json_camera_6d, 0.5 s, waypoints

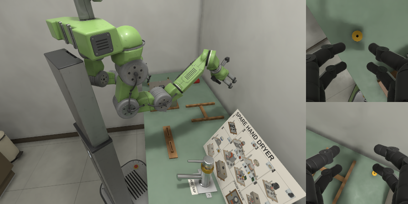R 431 -117 965, 65 38 66, 51 43 -75, 54, tips 18 -35 147, 18 35 146, -18 35 146, -18 -35 147. L -68 -213 1563, 25 55 80, 88 21 -42, 36, tips 19 26 147, 18 -26 147, -18 -26 146, -18 26 147. Base. Camera 807, -8 -81 -58
{"right": {"position": [0.431, -0.117, 0.965], "rotation": [0.565, -0.821, -0.080, 0.512, 0.426, -0.746], "gripper": 0.054, "thumb": [0.018, -0.035, 0.147], "index": [0.018, 0.035, 0.146], "middle": [-0.018, 0.035, 0.146], "ring": [-0.018, -0.035, 0.147]}, "left": {"position": [-0.068, -0.213, 1.563], "rotation": [0.403, -0.805, 0.435, 0.882, 0.214, -0.420], "gripper": 0.036, "thumb": [0.019, 0.026, 0.147], "index": [0.018, -0.026, 0.147], "middle": [-0.018, -0.026, 0.146], "ring": [-0.018, 0.026, 0.147]}, "base": [0.000, 0.000, 0.000]}

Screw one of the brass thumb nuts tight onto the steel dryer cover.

{"right": {"position": [0.454, -0.114, 0.943], "rotation": [0.572, -0.804, -0.160, 0.468, 0.480, -0.742], "gripper": 0.054, "thumb": [0.018, -0.035, 0.147], "index": [0.018, 0.036, 0.146], "middle": [-0.018, 0.036, 0.146], "ring": [-0.018, -0.035, 0.147]}, "left": {"position": [-0.067, -0.212, 1.563], "rotation": [0.403, -0.805, 0.436, 0.882, 0.214, -0.420], "gripper": 0.036, "thumb": [0.019, 0.026, 0.147], "index": [0.018, -0.026, 0.147], "middle": [-0.018, -0.026, 0.146], "ring": [-0.018, 0.026, 0.147]}, "base": [0.000, 0.000, 0.000]}
